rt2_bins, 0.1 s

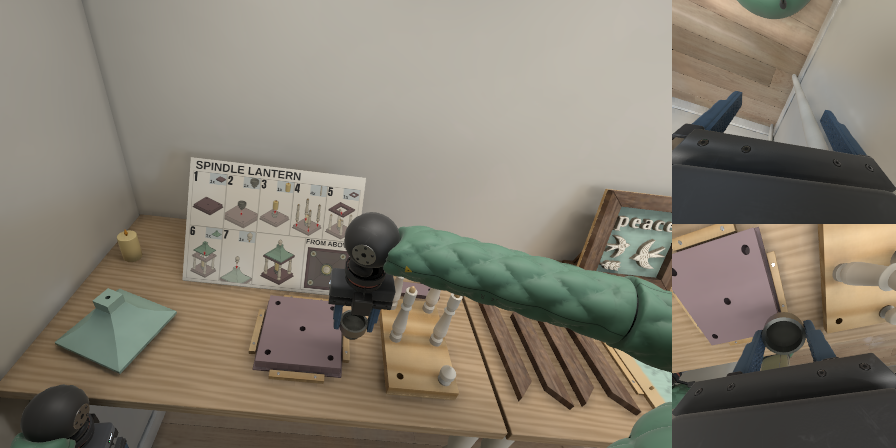R 518 -352 980, 0 -1 -100, -16 -99 1, 53. L 429 151 677, 0 0 -100, 0 100 0, 110. Camera 108 -199 1528, 79 -17 -59, -13 -98 12

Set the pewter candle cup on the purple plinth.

0 138 144 127 128 128 128 154 128 128 128 128 128 128 0
